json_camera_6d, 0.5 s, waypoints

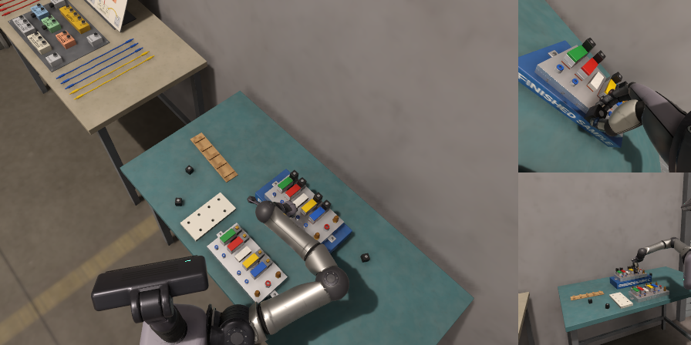R 89 154 1447, -3 51 86, 81 -50 32, 18, tips 12 23 104, 20 53 106, 5 53 105, -8 36 47. Base. Camera 2323, 4 -51 -86
{"arm": {"position": [0.089, 0.154, 1.447], "rotation": [-0.590, -0.704, 0.396, 0.807, -0.497, 0.318], "gripper": 0.018, "thumb": [0.012, 0.023, 0.104], "index": [0.020, 0.053, 0.106], "middle": [0.005, 0.053, 0.105], "ring": [-0.008, 0.036, 0.047]}, "base": [0.000, 0.000, 0.000]}

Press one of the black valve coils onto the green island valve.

{"arm": {"position": [-0.064, 0.176, 1.465], "rotation": [-0.660, -0.655, 0.367, 0.750, -0.553, 0.363], "gripper": 0.003, "thumb": [0.017, 0.057, 0.088], "index": [0.017, 0.034, 0.098], "middle": [0.004, 0.037, 0.097], "ring": [-0.008, 0.036, 0.047]}, "base": [0.000, 0.000, 0.000]}
